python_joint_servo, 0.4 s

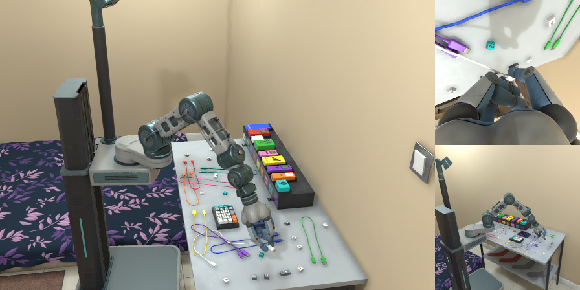R joints 43 -2 43 99 3 7 5, 584 -487 82, 36 -39 -85, 58 -62 53, 0, tips 0 21 129, 15 0 161, 0 -19 96, -15 0 161. Torso joints 585. Base. Camera 322 -1707 1115, 6 89 -46, 100 -6 2
arm.servo_j([0.743, -0.028, 0.745, 1.723, 0.059, 0.116, 0.082])
arm.gripper.move(0.000)
arm.move_thumb(0.000, 0.021, 0.129)
arm.move_index(0.015, 0.000, 0.161)
arm.move_middle(0.000, -0.019, 0.096)
arm.move_ring(-0.015, 0.000, 0.161)
torso.move(0.585)
base.move(0.000, 0.000, 0.000)

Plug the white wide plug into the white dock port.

arm.servo_j([0.730, 0.023, 0.788, 1.715, 0.163, 0.096, 0.228])
arm.move_thumb(0.000, 0.027, 0.122)
arm.move_index(-0.004, 0.000, 0.151)
arm.move_middle(0.000, -0.023, 0.098)
arm.move_ring(0.003, 0.000, 0.152)
